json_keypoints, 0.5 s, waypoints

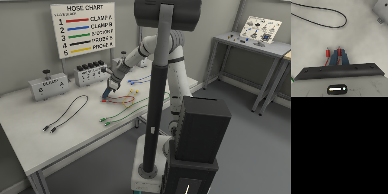R 331 451 881, -12 50 -86, 97 25 1, 12. Base. Camera -629 168 1513, 84 3 -54, 8 -99 7
{"arm": {"points": [345.5, 390.7, 983.8, 315.4, 447.2, 881.0, 346.0, 455.1, 881.3]}, "base": [0.0, 0.0, 0.000]}

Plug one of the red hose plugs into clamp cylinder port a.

{"arm": {"points": [344.5, 358.6, 1073.8, 326.2, 420.7, 972.2, 346.0, 423.6, 972.4]}}
